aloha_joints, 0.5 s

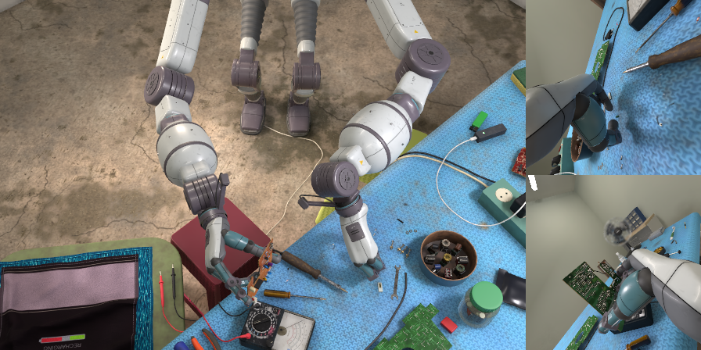R joints 101 13 -37 59 42 -19 74, 1160 2 141, 47 86 -19, 88 -45 15, 72, tips 20 -7 154, 22 120 155, 7 51 138. L joints 124 26 -79 63 36 -88 41, 1033 274 17, -14 46 -88, -97 -25 2, 12, tips 24 -36 133, 26 -81 135, 9 -54 93. Torso joints 168. Camera 1746 44 1397, -56 -3 -83, -6 100 0
[2.156, 0.458, -1.379, 1.103, 0.625, -1.529, 0.708, 0.10, 0.024, -0.036, 0.133, 0.026, -0.081, 0.135, 0.009, -0.054, 0.093, 1.769, 0.218, -0.644, 1.022, 0.730, -0.332, 1.286, 0.60, 0.020, -0.007, 0.154, 0.022, 0.120, 0.155, 0.007, 0.051, 0.138, 0.168]

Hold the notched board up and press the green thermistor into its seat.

[2.081, 0.591, -1.216, 1.211, 0.804, -1.355, 0.761, 0.10, 0.024, -0.035, 0.133, 0.025, -0.081, 0.135, 0.009, -0.054, 0.092, 1.770, 0.218, -0.644, 1.021, 0.730, -0.331, 1.286, 0.47, 0.022, 0.025, 0.157, 0.023, 0.086, 0.157, 0.007, 0.052, 0.138, 0.168]
